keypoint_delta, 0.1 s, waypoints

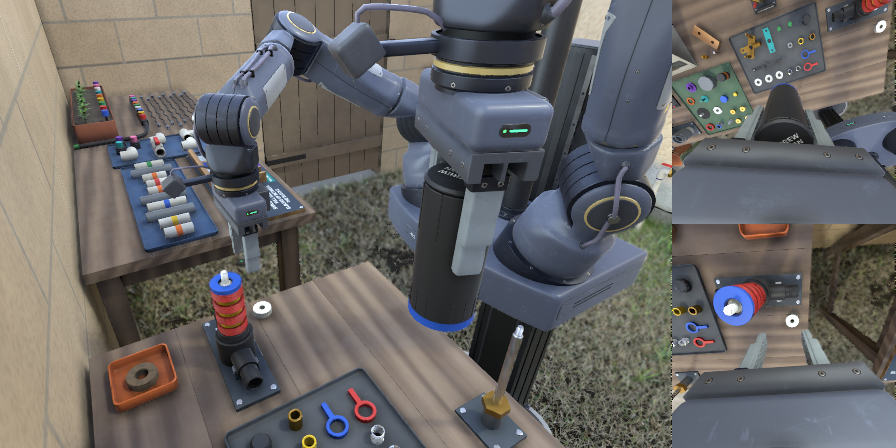R -147 396 556, 0 100 0, -52 0 85, 50. L 95 184 287, 0 100 0, -13 0 99, 57. Base. Camera 556, 0 52 85, 100 0 0

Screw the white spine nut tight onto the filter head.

R505582526500500499504501501 L500500499502499490500500510 B501501500
